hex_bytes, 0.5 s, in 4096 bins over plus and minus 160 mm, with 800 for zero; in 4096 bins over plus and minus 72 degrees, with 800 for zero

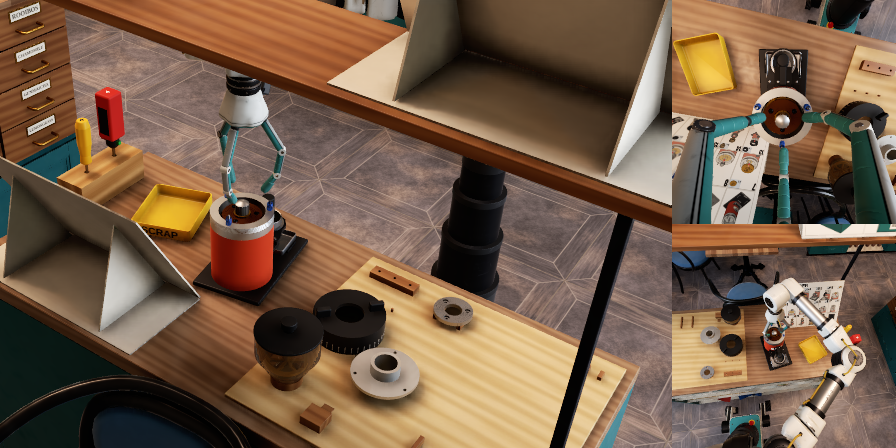R -113 938 1412, 0 100 0, 61 0 -79, 64, tips 0 -38 200, 33 19 199, -33 19 199. Base. Camera 1991, 4 58 81, 100 -6 0

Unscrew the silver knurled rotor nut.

7FC80A8027FA801805A2B800800800800800800800800800800800800
